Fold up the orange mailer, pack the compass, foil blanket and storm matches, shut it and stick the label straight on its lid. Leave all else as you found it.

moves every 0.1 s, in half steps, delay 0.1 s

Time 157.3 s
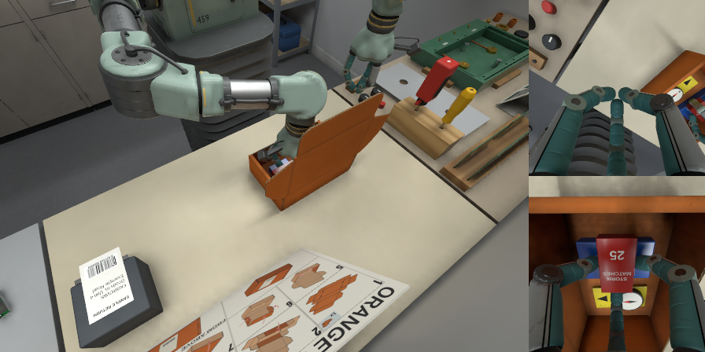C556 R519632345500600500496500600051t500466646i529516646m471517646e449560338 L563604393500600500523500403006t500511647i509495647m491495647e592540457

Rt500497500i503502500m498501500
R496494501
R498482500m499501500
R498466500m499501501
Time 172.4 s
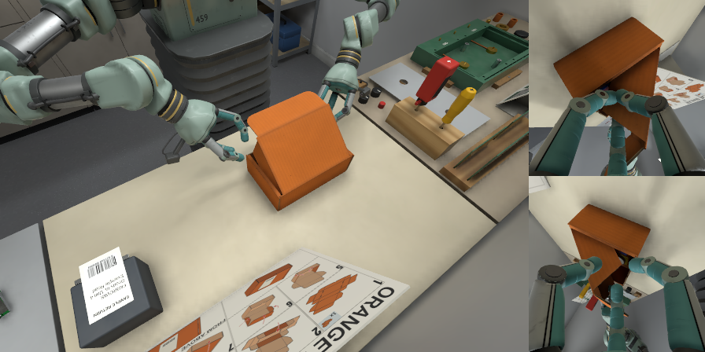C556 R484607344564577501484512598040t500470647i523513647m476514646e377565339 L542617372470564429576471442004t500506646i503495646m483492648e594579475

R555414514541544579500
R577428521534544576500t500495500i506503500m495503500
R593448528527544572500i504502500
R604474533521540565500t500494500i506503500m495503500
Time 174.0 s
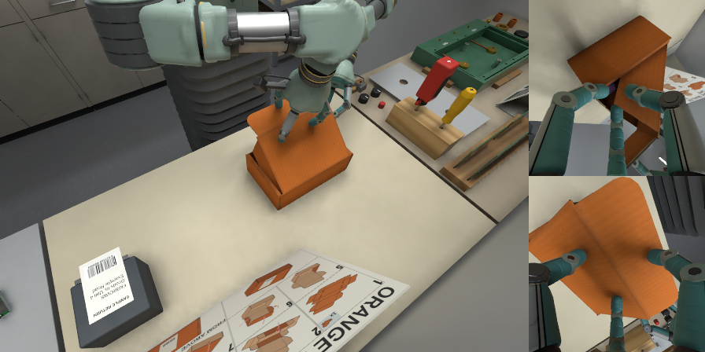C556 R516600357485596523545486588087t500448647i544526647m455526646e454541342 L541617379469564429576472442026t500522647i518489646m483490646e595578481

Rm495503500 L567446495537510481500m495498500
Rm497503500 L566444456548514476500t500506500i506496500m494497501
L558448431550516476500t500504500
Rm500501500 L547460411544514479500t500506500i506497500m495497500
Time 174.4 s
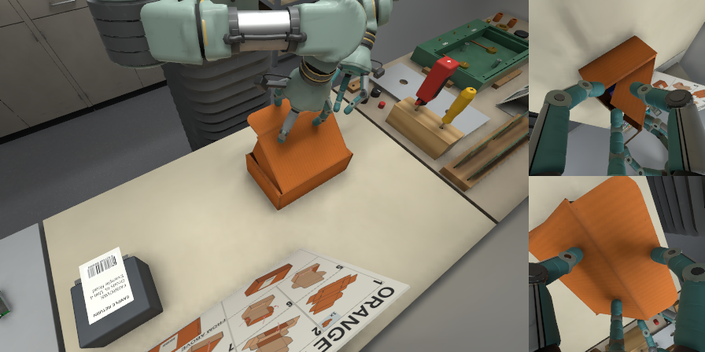C556 R516600357485596523545486588097t500444647i548528647m448529646e454542342 L552611381473576441571475435040t500528647i524486646m476486646e596567479

Rm501500500 L540470398537512483500i504498500
Rm502499501 L530480390532510486500t500506500i505497500m495497500
Rm503498501 L523488388530510487500
L509498387528510487500t500506500i505497500m495497500
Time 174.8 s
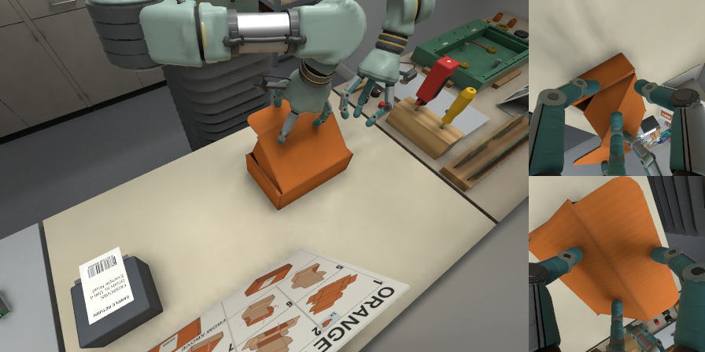C556 R516600357485596523545486588098t500444647i548528647m448530647e454541342 L560606363477591465563486424053t500535647i530483647m470483646e591556449

Rm504498500 L492508387526508488500t500503500
Rm504498500 L474518389522508489500t500506500i506497500m494497500
Rm504498500 L460528392520506489500t500503500i504498500m496498500
Rm504498500 L452534400518506490500t500506500i506497500m494497500
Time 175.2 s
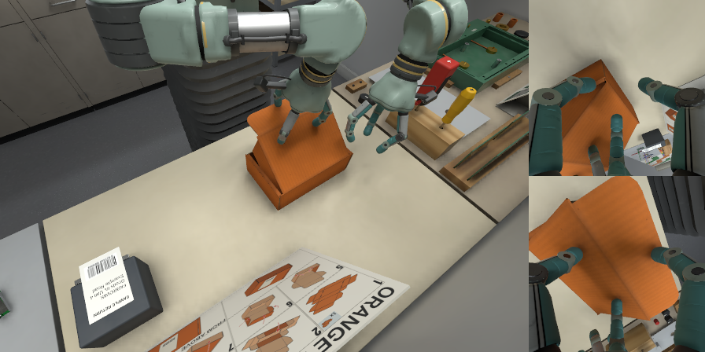C556 R516600357485596523545486588097t500444647i548528647m450529647e454541342 L559609345481596480558495419065t500541647i535480647m465480646e577552424

L448542409515504492500i503498500m497498500
L447556430511504493500t500506500i505497500m495497500
Rm503499500 L447568451507502496500
L453570474
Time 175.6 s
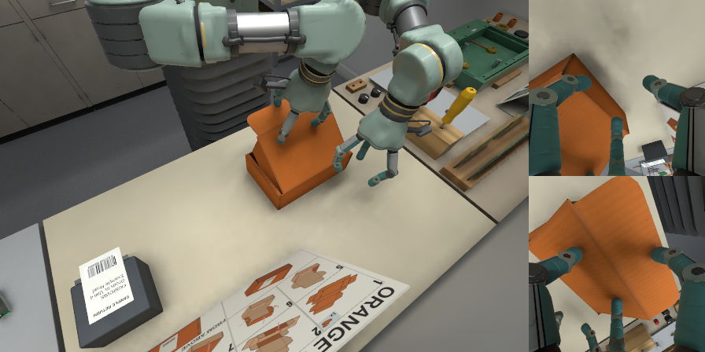C556 R516600356485596523545486588096t500444647i548528647m452528647e454541342 L552616331485598489556500417076t500547647i540477647m460477646e559556407

L463560490501500498500
L475540500
hold
hold
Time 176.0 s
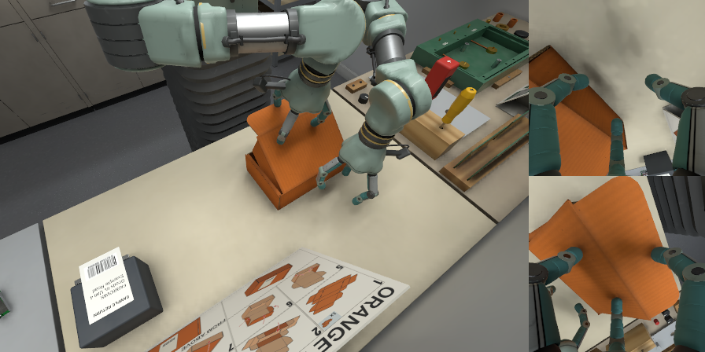C556 R516600356485596523545486588095t500444647i548528647m452527647e454541342 L546626328486599491556500417080t500548647i541476647m458476646e555561404

Rm501500500
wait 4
L497496507
Rm500501500
hold
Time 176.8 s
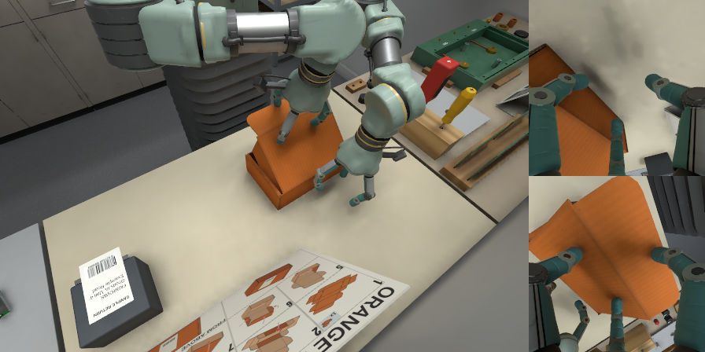C556 R516600356485596523545486588095t500444647i548528647m452528647e454541342 L546627328486599491556500417080t500548647i542476647m458476646e555561404

hold
hold
R493500506493500496500 L489496513
R491504506486502491500m499501500 L480496521500502500500
R490510509476502485500 L480496521
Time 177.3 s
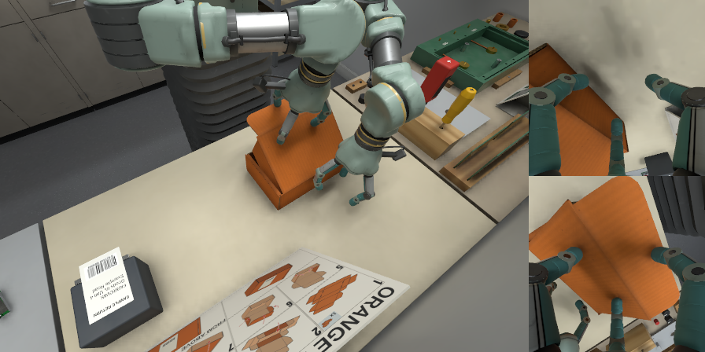C556 R516600356485596522545486588095t500444647i548528647m452528646e454541342 L545626328486599491556500417080t500548647i542476647m458476646e556561405

R490514509469502481500
R493518506466500479500 L492498510
R497520503466500479500
R500522500471500480500m501499501 L497498505
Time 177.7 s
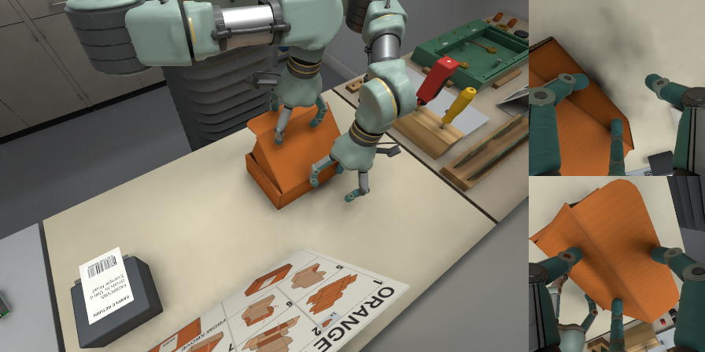C556 R515602357495600507545496589096t500444647i548528647m451529646e449542340 L543626331486599491555500416080t500548647i542477647m458476646e558560407

R503524497476500483500
R504524493483500488500
R508522490486498491500
R511520485 Li499498500
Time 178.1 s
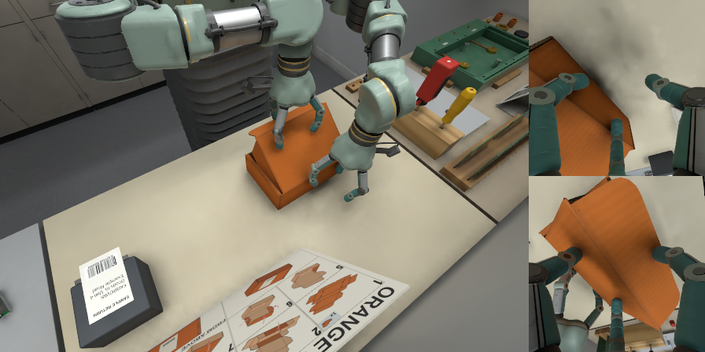C556 R516606356505600493545504589097t500444647i550529646m451528647e446543338 L543626331486599491555500416080t500548647i542477647m458476646e559560407

R512520483496500499500m501500500
R512520481t500502500i495497500m503499499
R510520483t500506500i490494500m507496499
R507518488495500497500m507496500
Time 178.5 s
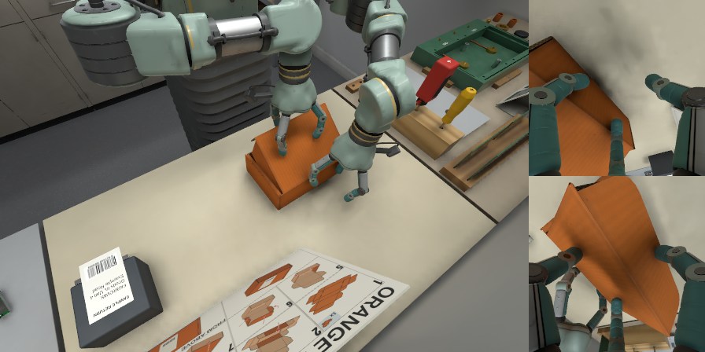C556 R518610353507599490545506589097t500445647i552530646m452527647e447546338 L543626331486599491555500416080t500548647i541477647m458476646e558560407

R503520495492500494500 Li500497500
R498522500488500493500
R495524505486500491500t500501500i492496500m503500500
R492522508488500493500t500499500i494498500m501501500
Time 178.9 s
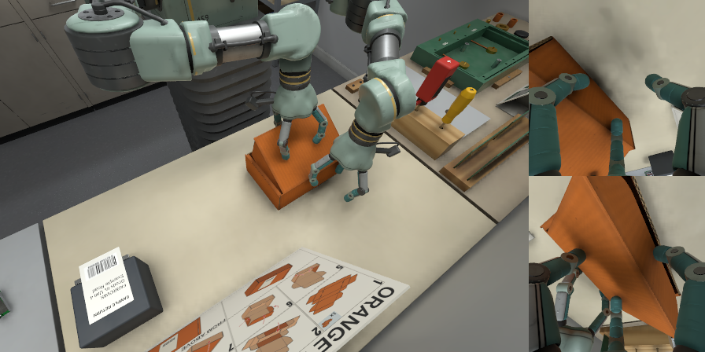C556 R519613352511598485546509589091t500449646i550528646m455524647e446547338 L543626331486599491555500416080t500548647i541477647m458476646e558560407

R490520511t500498500i496498500m499502500
R490518511500500500500
R492516510508500506500t500497500i497499500m498503500 Li500496500
R494512508523500517500
